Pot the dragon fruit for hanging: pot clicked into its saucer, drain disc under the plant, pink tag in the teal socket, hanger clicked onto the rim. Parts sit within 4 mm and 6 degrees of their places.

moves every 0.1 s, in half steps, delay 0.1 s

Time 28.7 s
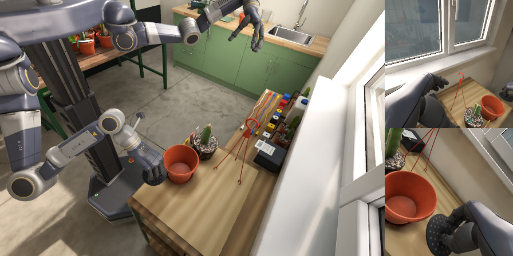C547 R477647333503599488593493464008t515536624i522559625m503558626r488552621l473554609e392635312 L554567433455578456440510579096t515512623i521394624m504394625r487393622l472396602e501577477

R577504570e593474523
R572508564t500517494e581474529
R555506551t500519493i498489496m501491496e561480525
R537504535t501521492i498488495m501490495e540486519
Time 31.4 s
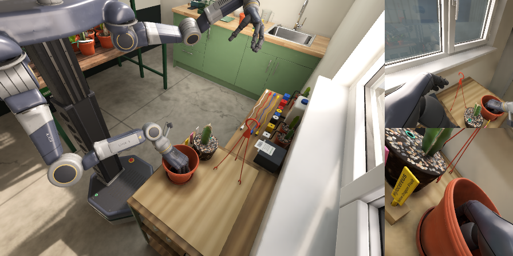C547 R499681353503599488593493464011t515534624i522561626m503559626r488553621l473555609e406637324 L554567433455578456440510579096t515512623i521394624m504394625r487393622l472396602e501577477

Rt500496500i500504500m500504500r500505500l500505500
Rt500492500i500507500m500508499r500512500l500509500
Rt500492500i499504500m501506500l500508500
Rt500492500m501503500r500508500l499508500
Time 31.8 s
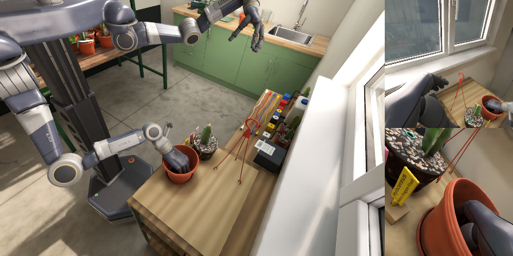C547 R499681353503599488593493464023t515529624i522567626m503566625r488564621l473564609e406637324 L554567433455578456440510579096t515512623i521394624m504394625r487393622l472396602e501577477

hold
R498496499
R498474499l500501500
R498446499t501501500
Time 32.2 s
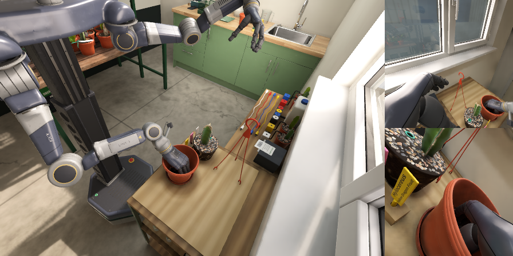C547 R499679352503599488593493464028t515524624i521567626m504567626r488567621l472569609e407637324 L554567433455578456440510579096t515512623i521394624m504394625r487393622l472396602e501577477

R496428501t500503500e521480486
R496420501e526476483
R496418499t500502500e529474486
R498420499e531472489
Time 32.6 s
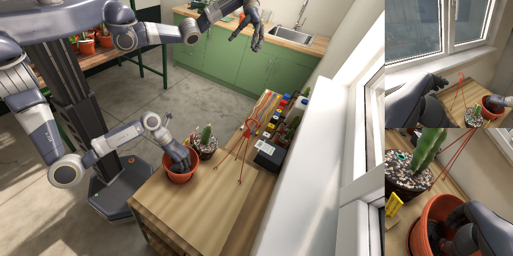C547 R499665353503599488593493464026t515526624i521567626m504567626r488567621l472569609e410634321 L554567433455578456440510579096t515512623i521394624m504394625r487393622l472396602e501577477

R498432499
R497448501
R496470499
hold
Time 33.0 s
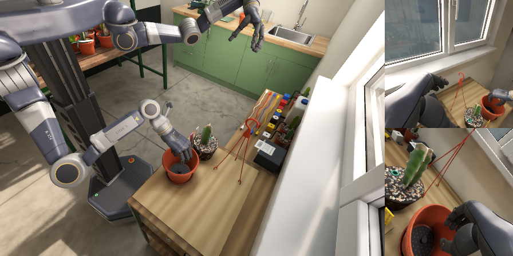C547 R499652353503599488593493464025t515527624i521567626m504567626r488567621l472569609e416629319 L554567433455578456440510579096t515512623i521394624m504394625r487393622l472396602e501577477

hold
hold
R513480512502508501500t500492500i500508500m500509500r500509500l500509500
R528458525504518499500t500483500i500517500m500517500r500514500l500517500
R541440536504524499500t500480500i500520500m500520500r500520500l500520499
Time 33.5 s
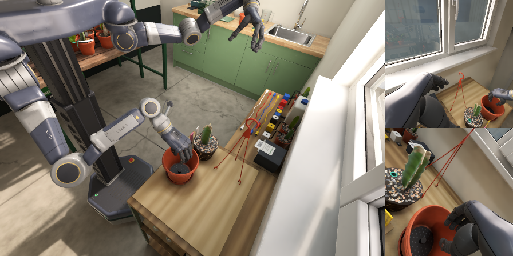C547 R500650353502599489592494462028t515525624i521568626m504568626r488569621l472571609e418628320 L554567433455578456440510579096t515512623i521394624m504394625r487393622l472396602e501577477

R546432541504528499500
R547426544506530500500e582434553
R547428544507530498500l500501500e574430559
R549432545507530498500
